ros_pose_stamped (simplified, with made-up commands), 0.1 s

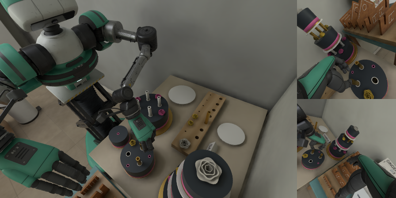R 518 -294 315, 1 0 -100, 91 41 1, 96, tips 15 -12 123, 21 106 124, 4 106 125, -13 107 122, -28 104 102. L 559 -69 133, 0 -1 -100, -97 24 0, 24, tips 14 -28 124, 24 -66 126, 7 -67 125, -10 -40 66, -22 -39 60. Base. Camera 796 -237 678, -49 50 -71, 78 62 -11
right_pose: {position: {x: 0.5178, y: -0.2937, z: 0.3150}, orientation: {x: 0.541, y: 0.841, z: 0.001, w: 0.005}}
right_gripper: {position: 0.0960}
right_thumb: {thumb_x: 0.0150, thumb_y: -0.0120, thumb_z: 0.1231}
right_index: {index_x: 0.0211, index_y: 0.1056, index_z: 0.1242}
right_middle: {middle_x: 0.0040, middle_y: 0.1063, middle_z: 0.1253}
right_ring: {ring_x: -0.0125, ring_y: 0.1067, ring_z: 0.1216}
right_little: {little_x: -0.0281, little_y: 0.1044, little_z: 0.1022}
left_pose: {position: {x: 0.5589, y: -0.0692, z: 0.1326}, orientation: {x: 0.615, y: -0.788, z: 0.001, w: 0.004}}
left_gripper: {position: 0.0238}
left_thumb: {thumb_x: 0.0140, thumb_y: -0.0276, thumb_z: 0.1239}
left_index: {index_x: 0.0239, index_y: -0.0662, index_z: 0.1256}
left_middle: {middle_x: 0.0066, middle_y: -0.0666, middle_z: 0.1255}
left_ring: {ring_x: -0.0100, ring_y: -0.0404, ring_z: 0.0659}
left_little: {little_x: -0.0217, little_y: -0.0393, little_z: 0.0595}
base: {forward: 0.0000, left: 0.0000, turn_left: 0.000}

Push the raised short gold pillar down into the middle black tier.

right_pose: {position: {x: 0.5190, y: -0.2941, z: 0.3143}, orientation: {x: 0.541, y: 0.841, z: 0.001, w: 0.004}}
right_thumb: {thumb_x: 0.0149, thumb_y: -0.0120, thumb_z: 0.1231}
left_pose: {position: {x: 0.5588, y: -0.0688, z: 0.1256}, orientation: {x: 0.616, y: -0.788, z: 0.001, w: 0.003}}
left_gripper: {position: 0.0298}
left_thumb: {thumb_x: 0.0171, thumb_y: -0.0216, thumb_z: 0.1259}
left_index: {index_x: 0.0239, index_y: -0.0692, index_z: 0.1256}
left_middle: {middle_x: 0.0066, middle_y: -0.0696, middle_z: 0.1255}
left_ring: {ring_x: -0.0100, ring_y: -0.0404, ring_z: 0.0660}
left_little: {little_x: -0.0215, little_y: -0.0396, little_z: 0.0588}
base: {forward: 0.0001, left: -0.0001, turn_left: 0.000}
